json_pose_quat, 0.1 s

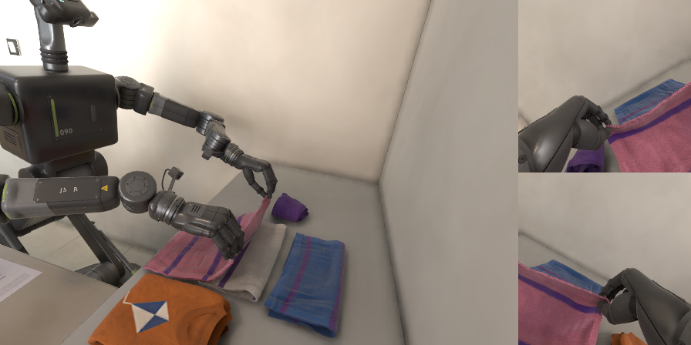R 710 -88 914, 45 29 -85, 85 14 50, 0, tips 17 43 123, 22 58 126, 4 57 125, -13 51 122, -28 53 109. L 667 164 915, 51 -9 -85, -85 -15 -50, 0, tips 16 -46 122, 22 -60 126, 4 -51 123, -13 -51 122, -28 -53 109. Base. Camera 954 -517 1304, -38 83 -40, 89 45 9
{"right": {"position": [0.710, -0.088, 0.914], "rotation": [0.088, 0.599, 0.751, 0.263], "gripper": 0.000, "thumb": [0.017, 0.043, 0.123], "index": [0.022, 0.058, 0.126], "middle": [0.004, 0.057, 0.125], "ring": [-0.013, 0.051, 0.122], "little": [-0.028, 0.053, 0.109]}, "left": {"position": [0.667, 0.164, 0.915], "rotation": [0.142, -0.721, 0.638, -0.231], "gripper": 0.000, "thumb": [0.016, -0.046, 0.122], "index": [0.022, -0.060, 0.126], "middle": [0.004, -0.051, 0.123], "ring": [-0.013, -0.051, 0.122], "little": [-0.028, -0.053, 0.109]}, "base": [0.000, 0.000, 0.000]}

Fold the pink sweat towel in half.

{"right": {"position": [0.706, -0.090, 0.914], "thumb": [0.018, 0.060, 0.115], "index": [0.021, 0.044, 0.120], "middle": [0.005, 0.052, 0.122]}, "left": {"position": [0.664, 0.162, 0.915], "rotation": [0.146, -0.723, 0.635, -0.232], "thumb": [0.018, -0.062, 0.115], "index": [0.020, -0.044, 0.120]}}
